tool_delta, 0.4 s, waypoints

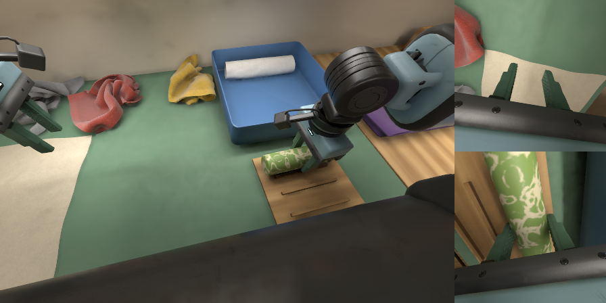R 181 359 208, 0 100 0, -24 0 97, 50. L -341 258 196, -1 100 0, 20 1 -98, 40. Base. Head -12 58. Camera 393, 0 85 53, 100 0 0

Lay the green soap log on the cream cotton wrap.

R511506450500500501494 L500500500 E500500
